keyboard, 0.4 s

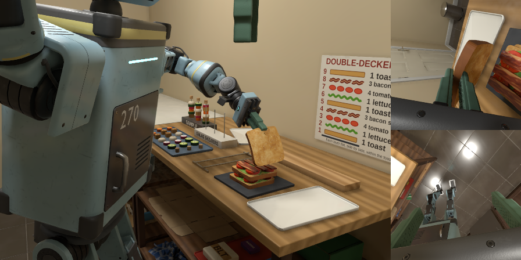R 71 -10 486, 0 100 0, -23 0 -97, 110. L 206 268 1026, 41 50 -76, -24 87 44, 11. Base. Camera 457, 0 25 97, 100 0 0

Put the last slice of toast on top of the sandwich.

L> a1 f5 s1 e2 x1
